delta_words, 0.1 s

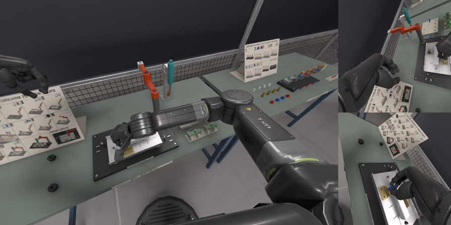R -196 489 262, -8 100 4, -92 -9 39, 3, tips 15 38 124, 24 56 125, 6 55 125, -10 43 56, -22 42 51. L -424 246 319, 0 100 0, -44 0 -90, 12, tips 15 -33 125, 24 -60 126, 6 -61 125, -10 -40 66, -22 -39 60. Base. Head -9 47. Camera 617, 0 73 68, 100 0 0

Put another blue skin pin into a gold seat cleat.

R left 12 down 17 near 5 ccw 2 close 3t500511496i498494498m500497499r500500500l500500500 L right 1 close 1t500500500m500500500r500500500l500500499 B500500500
